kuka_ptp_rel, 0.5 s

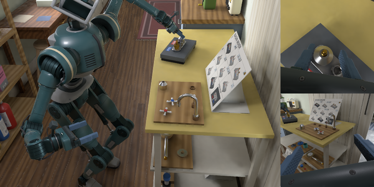R joints -14 35 51 105 124 -93 105, 333 -398 183, 52 85 -7, 84 -50 23, 110. L joints 27 119 -63 101 -113 17 56, 354 687 123, 58 40 -71, 56 -83 -1, 53. Torso joints 335. Base. Camera 899 -1010 952, -37 71 -60, 90 44 -5

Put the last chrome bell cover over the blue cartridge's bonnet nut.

R: PTP_REL {A1 -0.02, A2 -0.08, A3 -0.08, A4 -0.01, A5 -0.09, A6 0.00, A7 -0.11}
L: PTP_REL {A1 8.08, A2 8.11, A3 3.02, A4 9.77, A5 29.84, A6 3.31, A7 -35.72}
L: GRIP(68.4)
SET_torso({t1 1.0})
